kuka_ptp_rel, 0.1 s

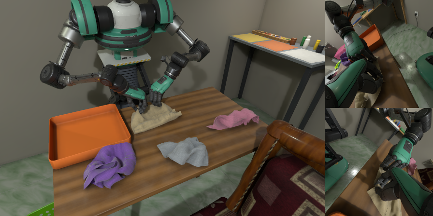R joints 37 39 -34 109 76 -82 -47, 434 -98 32, -1 0 -100, 1 100 0, 0, tips 16 44 122, 21 58 125, 4 55 124, -12 53 122, -28 55 109. L joints 50 36 -54 110 71 -71 -27, 422 12 33, -3 0 -100, -12 99 0, 0, tips 16 -45 121, 21 -58 124, 4 -58 124, -13 -55 122, -28 -57 110. Torso joints 199. Base. Camera 1140 -333 541, -73 38 -56, 46 89 1

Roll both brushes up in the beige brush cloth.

R: PTP_REL {A1 0.88, A2 -0.44, A3 0.13, A4 -0.70, A5 0.63, A6 -0.76, A7 0.53}
R: SET_little({little_x -0.1, little_y -1.1, little_z 0.0})
L: PTP_REL {A1 0.72, A2 -0.36, A3 0.22, A4 -0.70, A5 0.91, A6 -0.95, A7 -0.16}
L: GRIP(0.3)
